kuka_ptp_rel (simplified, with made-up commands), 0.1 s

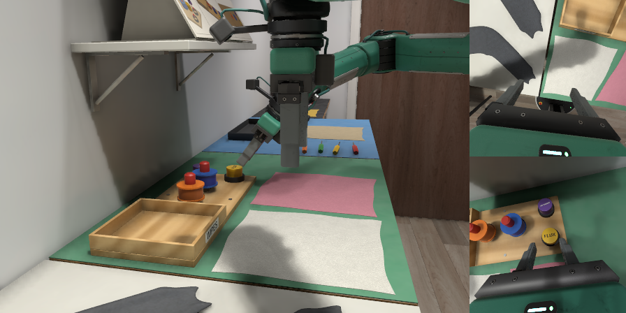R joints 92 41 -101 103 -126 66 74, 702 -182 71, 59 0 -80, -1 -100 -1, 49. L joints 106 48 -93 108 103 -95 60, 545 224 194, 0 0 -100, 0 -100 0, 98. Torso joints 513. Base. Camera 490 748 313, 24 -94 -24, -97 -24 -2

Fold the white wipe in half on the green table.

R: PTP_REL {A1 0.20, A2 -2.18, A3 0.76, A4 0.11, A5 2.90, A6 2.38, A7 0.70}
L: PTP_REL {A1 -1.05, A2 -0.58, A3 -0.35, A4 1.86, A5 -0.90, A6 1.27, A7 2.29}
L: GRIP(90.0)
